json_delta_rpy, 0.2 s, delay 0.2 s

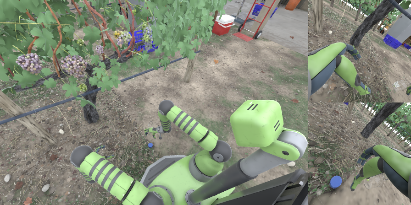R 567 -125 139, 11 6 -99, 81 57 13, 74, tips 15 -4 144, 23 85 144, 6 85 144. L 600 291 227, 26 -81 -53, -95 -31 0, 103, tips 15 18 143, 23 -99 143, 6 -100 144. Camera 29 299 1438, 51 -40 -76, -56 -83 6

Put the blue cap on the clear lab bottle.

{"right": {"position": {"x": -8.2, "y": 6.4, "z": -9.0}, "rotation": {"roll": -1.1, "pitch": 1.2, "yaw": 6.4}}}
